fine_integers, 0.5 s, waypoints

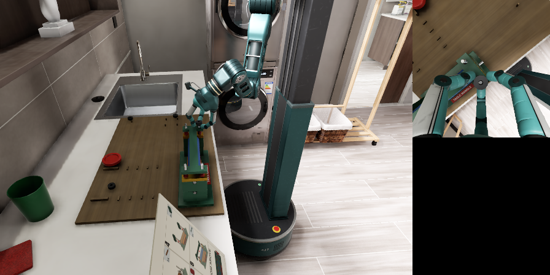R 370 275 179, 25 -21 -95, -93 -34 -17, 23, tips 0 -22 152, 18 10 152, -15 9 151. Base. Camera 410 1110 672, -6 -83 -56, -100 9 -2
37046,27547,17922,24979,-17925,5138,2299,0,-2186,15229,1755,1013,15246,-1495,863,15073,0,0,0

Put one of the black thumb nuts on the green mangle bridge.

37250,27579,18085,25505,-18316,1311,4371,0,-2773,15206,2455,1413,15246,-3037,1692,15326,0,0,-4
